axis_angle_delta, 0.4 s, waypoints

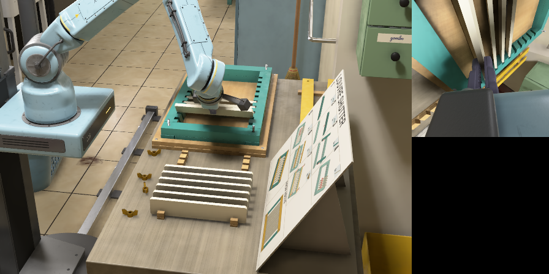R 540 -44 88, 0 64 -76, 1 76 64, 7. Base. Camera 752 -1459 773, -14 87 -47, 99 16 0

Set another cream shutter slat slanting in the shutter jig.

position: 0.0 0.4 -0.5; gripper: 0.0
base: 0.0 0.0 0.0
